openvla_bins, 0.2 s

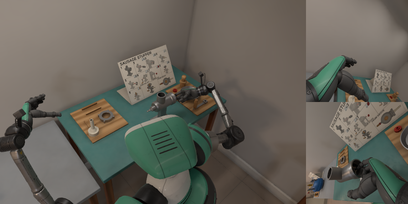R 141 -16 1379, -77 50 -39, -52 -12 85, 50, tips 15 2 125, 15 91 125, 6 43 74, -10 40 66, -21 39 59. L -413 15 914, 57 -21 79, 71 61 -35, 96, tips 15 12 123, 21 -106 124, 4 -106 125, -13 -107 122, -28 -104 102. Base. Camera 1070, 4 -74 -67

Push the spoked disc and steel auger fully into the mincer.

144 117 136 128 128 128 129 128 128 128 128 128 128 128 128 128 128 128 128 128 128 128 128 128 128 128 128 128 255 128 128 128 128 128 128 128 128 128 128 128 128 128 128 128 128 128 128
